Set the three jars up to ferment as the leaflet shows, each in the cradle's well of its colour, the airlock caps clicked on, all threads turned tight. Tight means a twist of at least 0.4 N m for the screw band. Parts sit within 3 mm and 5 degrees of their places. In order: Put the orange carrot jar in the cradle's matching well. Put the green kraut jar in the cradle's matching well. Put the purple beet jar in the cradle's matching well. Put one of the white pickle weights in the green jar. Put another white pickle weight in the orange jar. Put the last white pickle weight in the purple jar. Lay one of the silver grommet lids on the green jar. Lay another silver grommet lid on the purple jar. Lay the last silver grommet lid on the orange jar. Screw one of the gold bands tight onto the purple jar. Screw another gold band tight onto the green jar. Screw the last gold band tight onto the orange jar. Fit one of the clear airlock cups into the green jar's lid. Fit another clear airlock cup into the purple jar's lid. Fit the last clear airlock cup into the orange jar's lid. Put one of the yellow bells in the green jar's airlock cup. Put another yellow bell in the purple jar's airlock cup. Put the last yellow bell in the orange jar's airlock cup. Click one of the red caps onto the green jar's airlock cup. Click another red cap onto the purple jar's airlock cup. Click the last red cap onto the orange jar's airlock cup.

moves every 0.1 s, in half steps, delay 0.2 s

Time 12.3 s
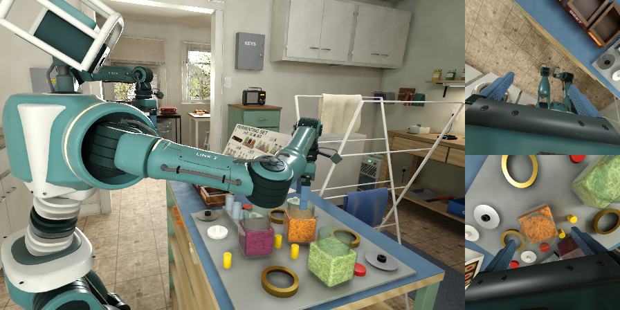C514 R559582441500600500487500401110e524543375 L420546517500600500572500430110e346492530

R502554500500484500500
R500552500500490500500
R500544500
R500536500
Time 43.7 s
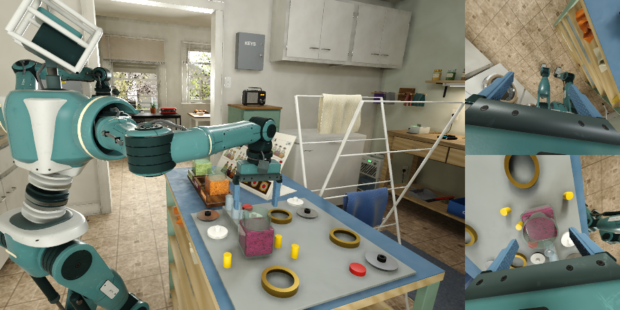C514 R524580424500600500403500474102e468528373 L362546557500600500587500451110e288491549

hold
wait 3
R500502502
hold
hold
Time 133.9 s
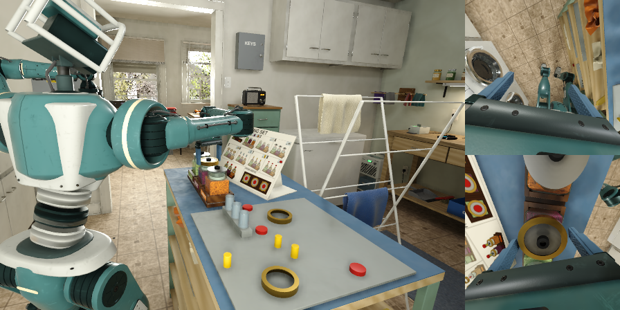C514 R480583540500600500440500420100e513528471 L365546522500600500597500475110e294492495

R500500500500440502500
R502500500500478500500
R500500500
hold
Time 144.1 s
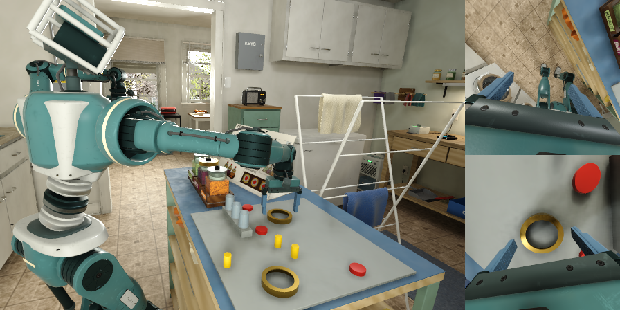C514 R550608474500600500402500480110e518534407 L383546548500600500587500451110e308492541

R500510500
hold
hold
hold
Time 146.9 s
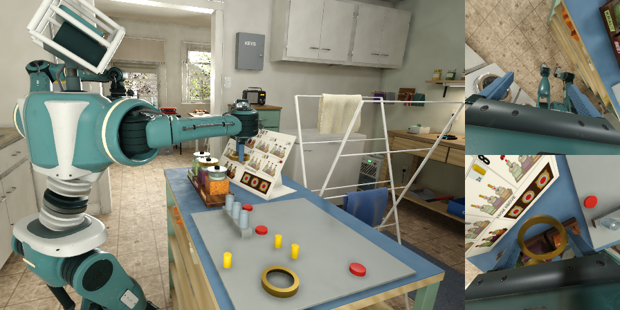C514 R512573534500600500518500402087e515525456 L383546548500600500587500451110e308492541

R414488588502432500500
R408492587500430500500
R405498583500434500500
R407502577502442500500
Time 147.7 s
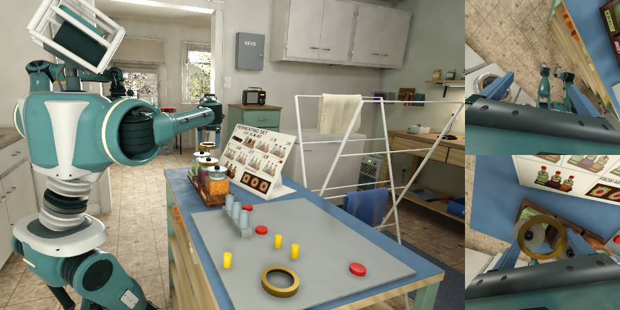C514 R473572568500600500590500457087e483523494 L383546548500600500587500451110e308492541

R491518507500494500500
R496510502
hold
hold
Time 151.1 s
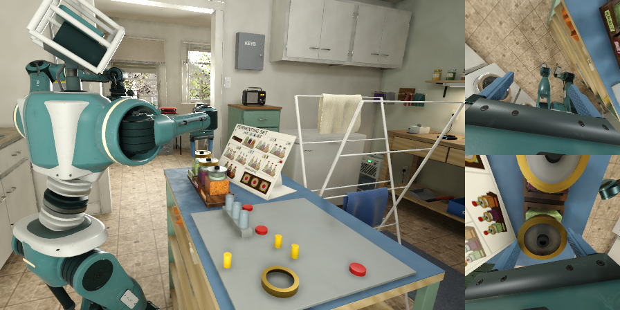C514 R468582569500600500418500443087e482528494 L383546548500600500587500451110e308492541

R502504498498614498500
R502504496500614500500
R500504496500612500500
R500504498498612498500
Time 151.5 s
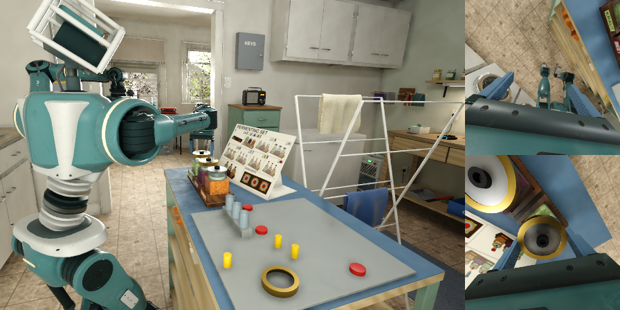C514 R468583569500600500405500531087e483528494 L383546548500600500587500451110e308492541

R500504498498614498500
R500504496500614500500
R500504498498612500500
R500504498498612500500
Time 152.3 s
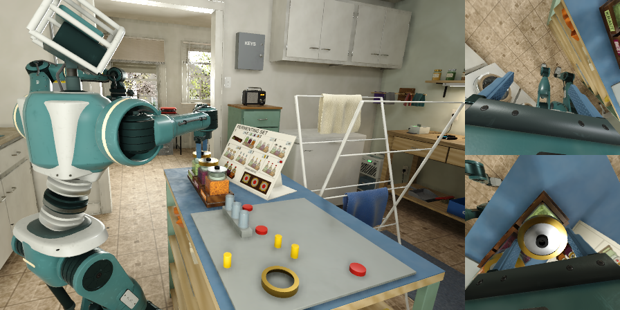C514 R468583569500600500528500596087e482528494 L383546548500600500587500451110e308492541

R500504498498568500500
hold
hold
hold
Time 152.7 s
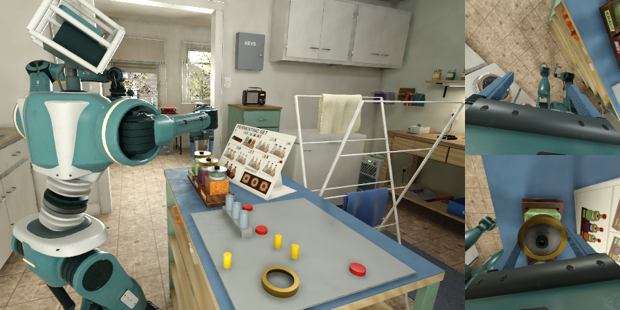C514 R468583569500600500583500555087e483528494 L383546548500600500587500451110e308492541

R500500500500500500500
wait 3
R500500500500500500513
hold
hold
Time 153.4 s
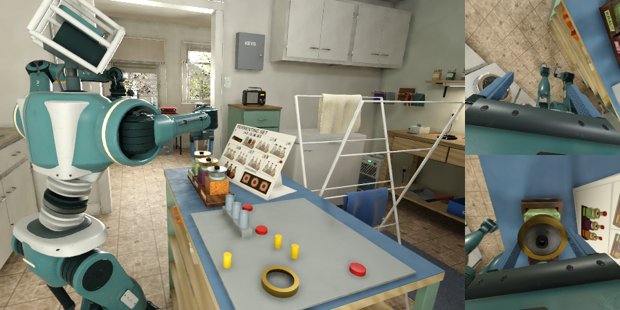C514 R468583569500600500583500555092e483528494 L383546548500600500587500451110e308492541

hold
R500500500500484500500
R500502498498444500500
R500504498498410500500
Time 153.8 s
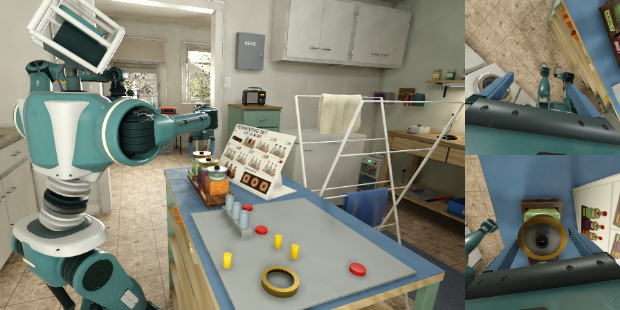C514 R468583569500600500583500556100e483528494 L383546548500600500587500451110e308492541

R500502500500396500500
R500500500500396500500
R500500500500396500500
R500500500500394500500
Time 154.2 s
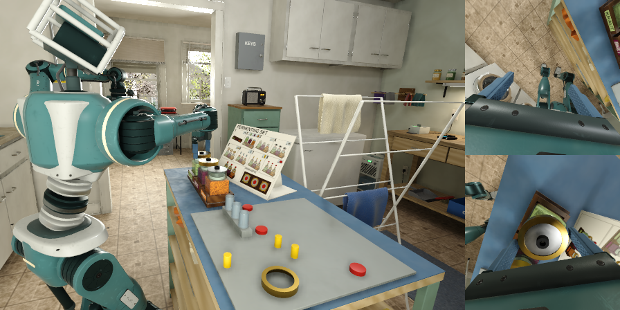C514 R468584569500600500533500594100e482528494 L383546548500600500587500451110e308492541

R500500500500394500500
R500500500500394500500
R500500500500396502500
R500500500500396502500
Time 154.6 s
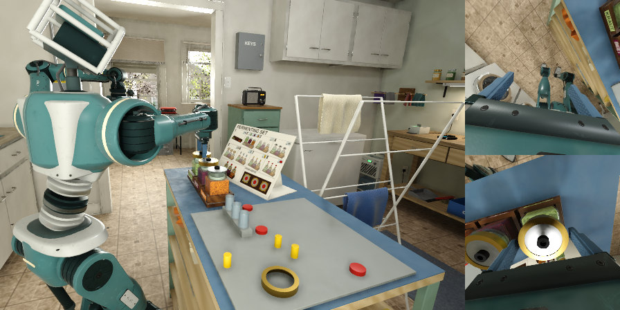C514 R468584569500600500449500586100e483528494 L383546548500600500587500451110e308492541

R500500500500396500500
R500500500500394500500
R500500500500394500500
R500500500500394500500
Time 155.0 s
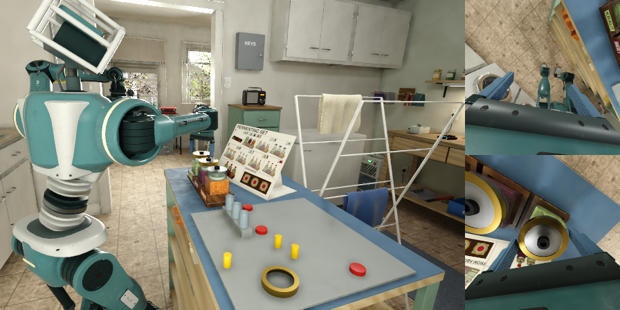C514 R468584569500600500403500526100e483529494 L383546548500600500587500451110e308492541

R500500500500394500500
R500500500500396500500
R500500500500396500500
R500500500500412500500
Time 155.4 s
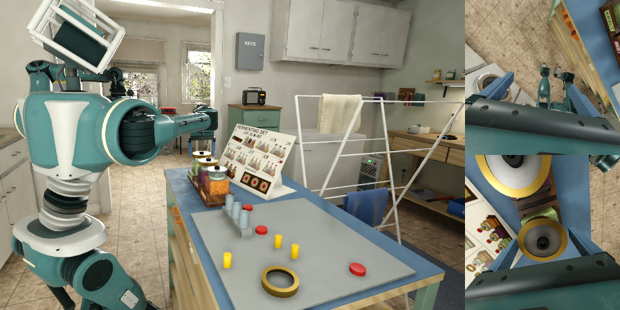C514 R468584569500600500409500459100e483529494 L383546548500600500587500451110e308492541

R500500500500450500500
hold
hold
R500500500500500500460
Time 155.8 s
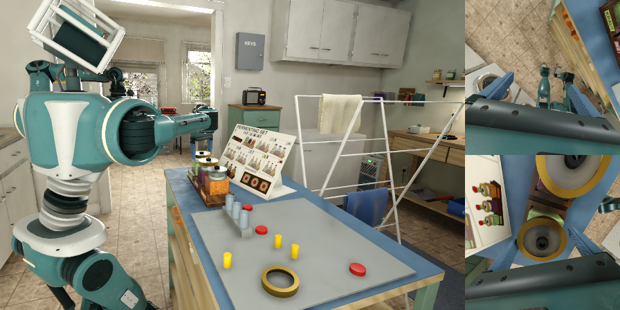C514 R468584569500600500440500420100e483529494 L383546548500600500587500451110e308492541

R500500500500500500460
R500500500500500500460
R500500500500500500460
R498500500500504500490
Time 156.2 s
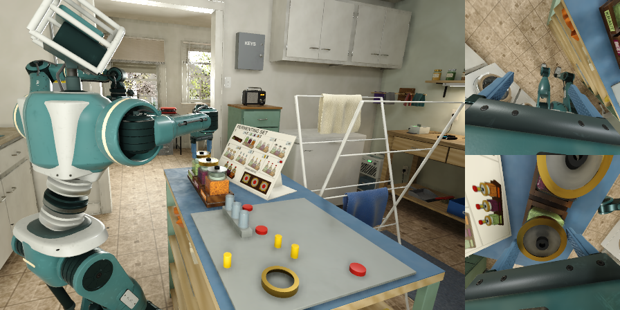C514 R468584569500600500440500420088e483529494 L383546548500600500587500451110e308492541

R498500498500536500490
R498500498500578500490
R500500500500602500500
R500500500500608500500
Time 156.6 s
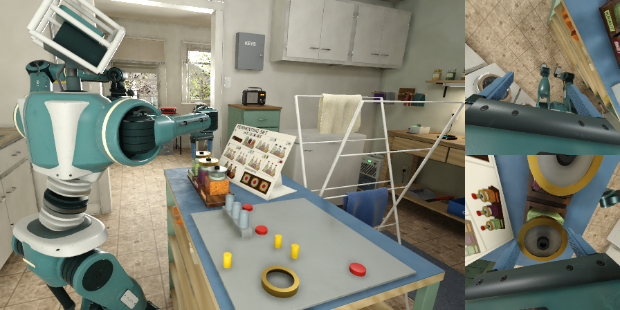C514 R468584569500600500421500439088e483529494 L383546548500600500587500451110e308492541

R500500500500608500500
R500500500500608500500
R500500500500608500500
R502500500500608500500
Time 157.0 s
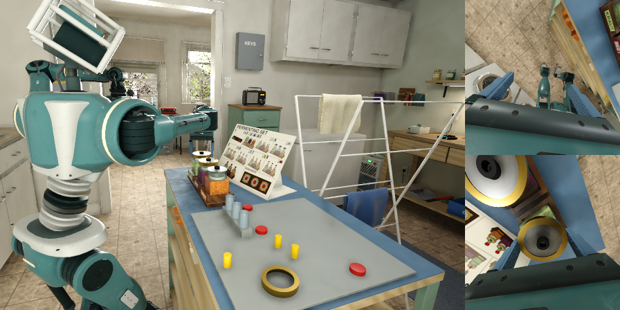C514 R468584569500600500401500514088e482529494 L383546548500600500587500451110e308492541

R502500500500608500500
R502500500500608500500
R502500498500608498500
R502500498500606498500
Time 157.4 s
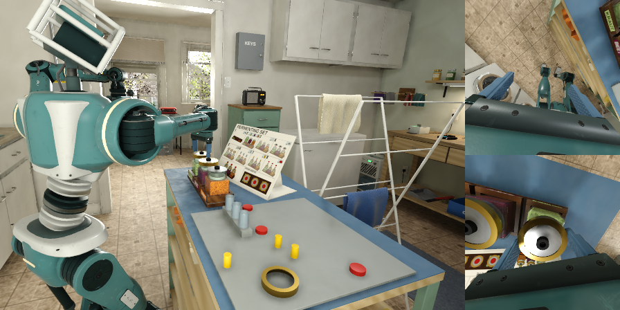C514 R468584569500600500440500580088e482529494 L383546548500600500587500451110e308492541

R504500498500580500500
R504500498500548500500
R504500498498530500500
R504500498498524498500
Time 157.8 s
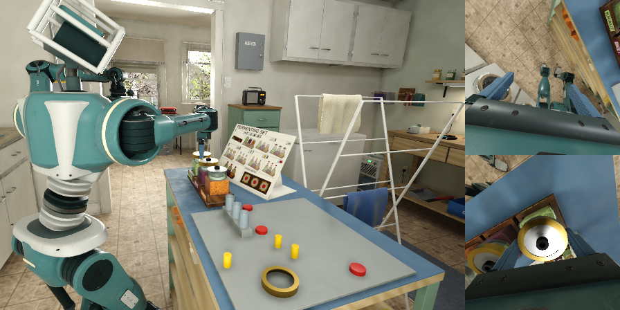C514 R468584569500600501493499600088e483529494 L383546548500600500587500451110e308492541

R502500496498524498500
R504500496500524500500
R504500496500524500500
R502500496498524500500
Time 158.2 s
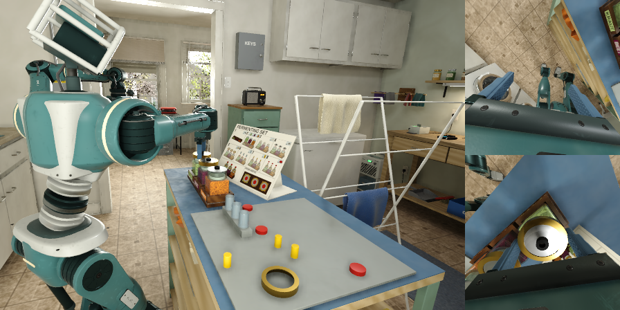C514 R468584569500600500509500600088e482529494 L383546548500600500587500451110e308492541

R502500498498526498500
R504500496498526498500
R500500500500498500500
hold
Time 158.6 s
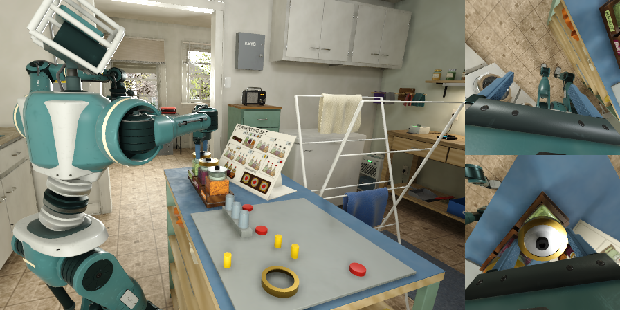C514 R468584569500600501523499597088e483529494 L383546548500600500587500451110e308492541

hold
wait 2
R502498500502500500522
hold
hold
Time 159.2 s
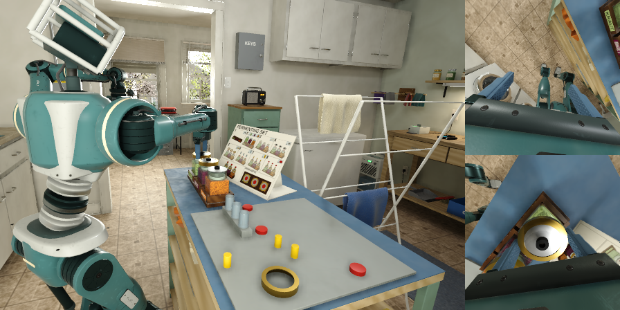C514 R468584569500600500521500598088e482529494 L383546548500600500587500451110e308492541

hold
hold
hold
hold
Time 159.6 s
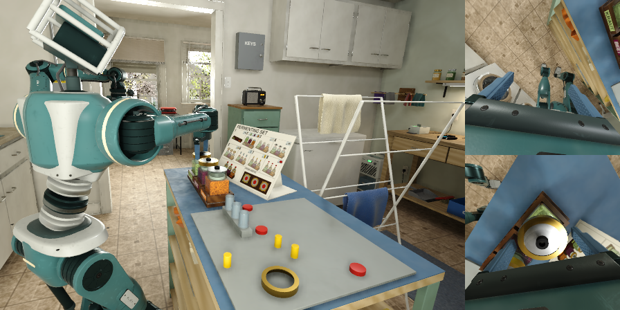C514 R468584569500600501521499598110e483529494 L383546548500600500587500451110e308492541

hold
R500496500
R500478498
R501458494500498500500
R508448473500492500500
R519448448500486500500
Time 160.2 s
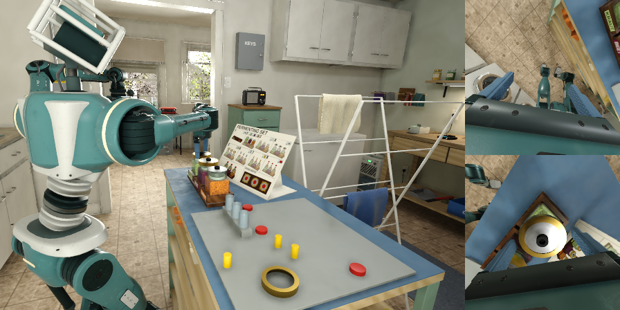C514 R468581569500600501521499598110e483528494 L383546548500600500587500451110e308492541

R531456419500478500500
R539464396498472502500
R541472382498468502500
R545480377498466500500
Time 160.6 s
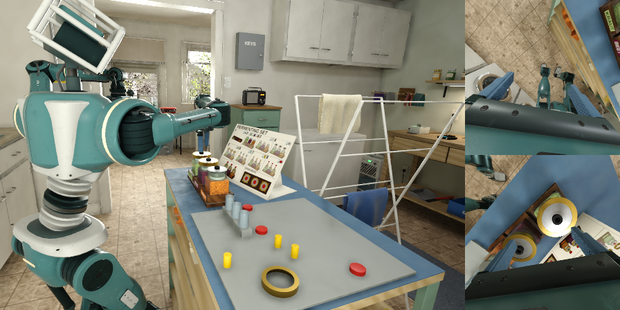C514 R474570553500600501506499600110e499522481 L383546548500600500587500451110e308492541

R545488375498464500500
R545494375498462500500
R545498375498460500500
R547502373498460500500
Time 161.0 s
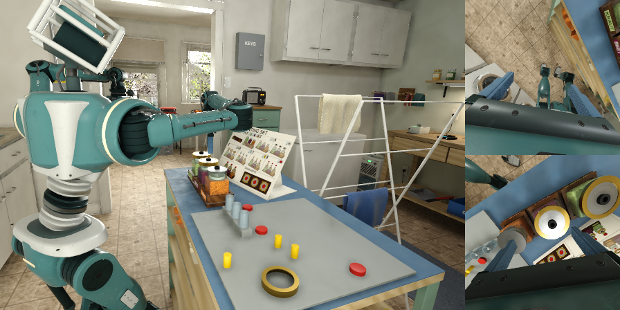C514 R484566527500600502480498598110e515522457 L383546548500600500587500451110e308492541

R547506373498460502500
R545508375498458502500
R545512375498456500500
R545514375498456500500
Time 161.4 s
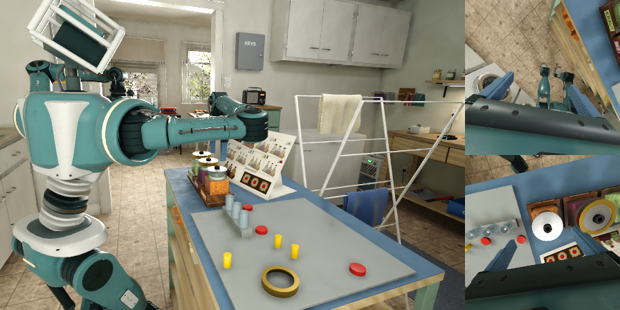C514 R493567504500600502456498590110e520524437 L383546548500600500587500451110e308492541

R545516375498456500500
R547518375498456500500
R547520375500458500500
R545522377500458500500
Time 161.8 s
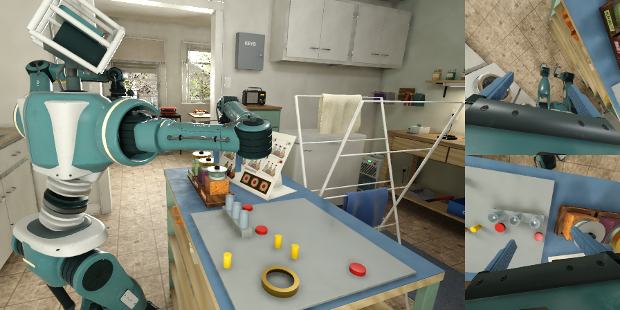C514 R503570478500600501430499571110e519528408 L383546548500600500587500451110e308492541

R543526378500458500500e425516382 Le500500500
R543528378500458500500
R543532380500458500500
R545534379500458498500
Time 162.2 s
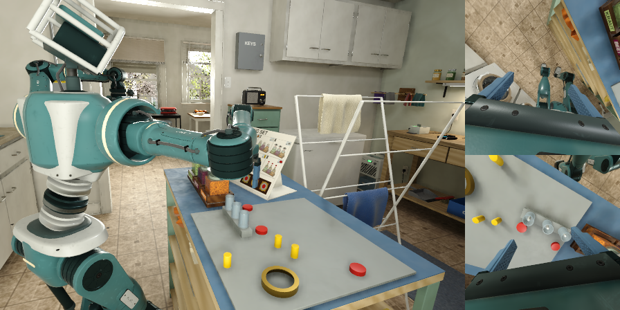C514 R514575449500600501410499543110e501532375 L383546548500600500587500451110e308492541

R545536381500460498500e416510437
R543538382500462498500e421510449
R542542384500462500500e430508460
R542546384500464498500e441502471
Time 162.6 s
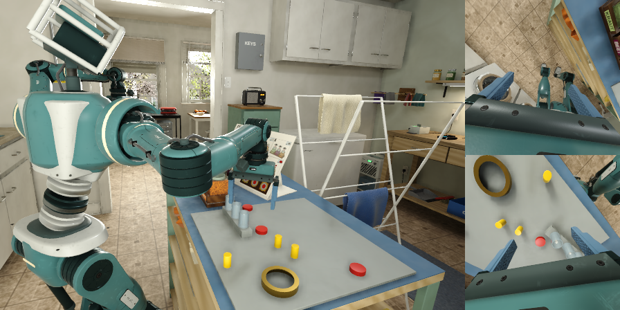C514 R523582427500600501402500518110e486533363 L383546548500600500587500451110e308492541

R540550390500466498500e454506480
R539554396498468498500
R532554415500474498500
R524552434500480498500
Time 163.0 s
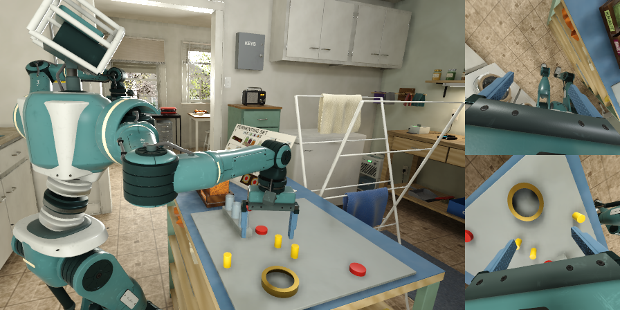C514 R533593401500600501401500490110e472535355 L383546548500600500587500451110e308492541

R514544461500488500500
R507538483498494500500e502512502
R502522498e502512502
Re500504500
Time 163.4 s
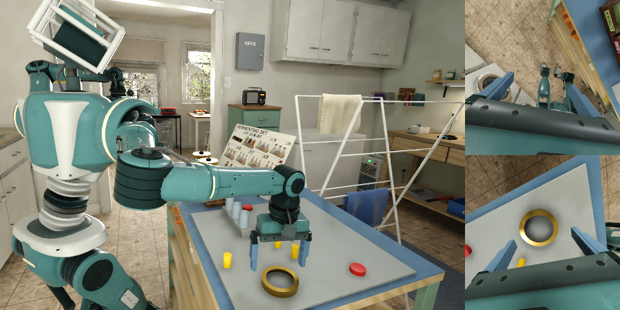C514 R537603391499600501402500480110e471536355 L383546548500600500587500451110e308492541

hold
R500500500
hold
hold
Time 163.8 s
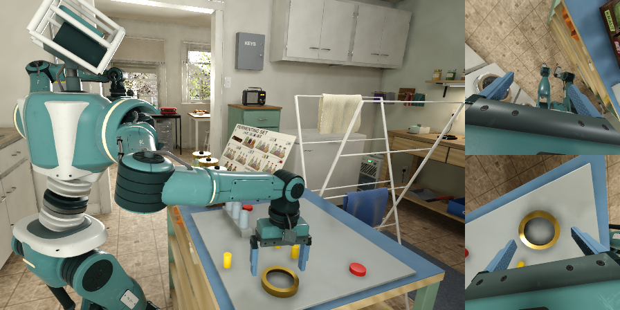C514 R537604391500600500402500480110e471537355 L383546548500600500587500451110e308492541

hold
hold
hold
R500498502
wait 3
R502514498
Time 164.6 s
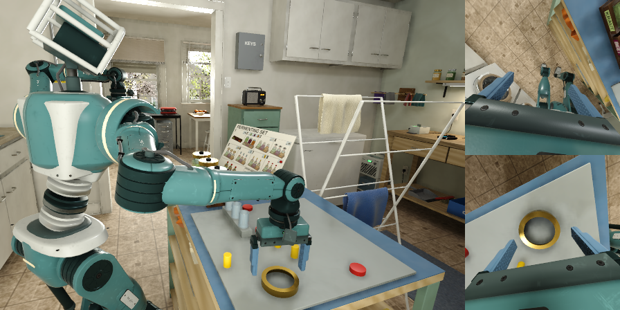C514 R537604391500600500402500480110e471537355 L383546548500600500587500451110e308492541

R506526497
R506530497
R504526500
R502520500
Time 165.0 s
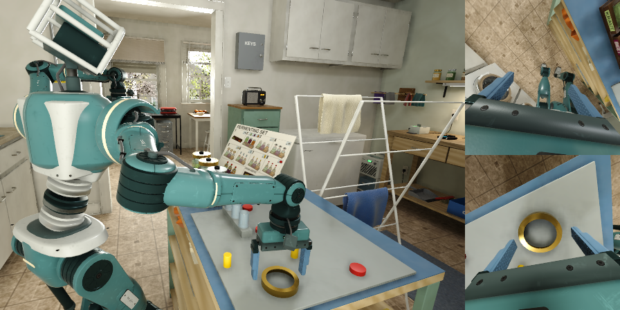C514 R537608391500600500402500480110e472537355 L383546548500600500587500451110e308492541

R500516500
hold
hold
hold
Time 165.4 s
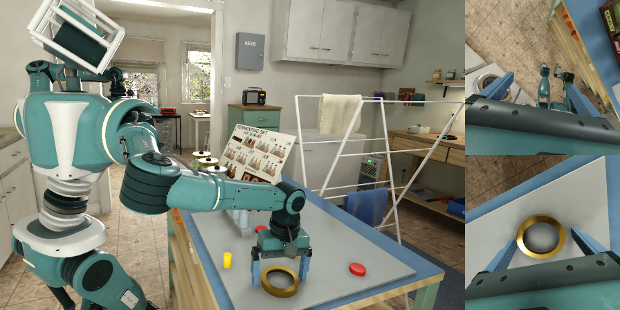C514 R538612391500600500402500480110e473538356 L383546548500600500587500451110e308492541

R500500500500498500460
R500500500500498500460
R500500500500500500460
R500500500500500500460
R500500500500500500460
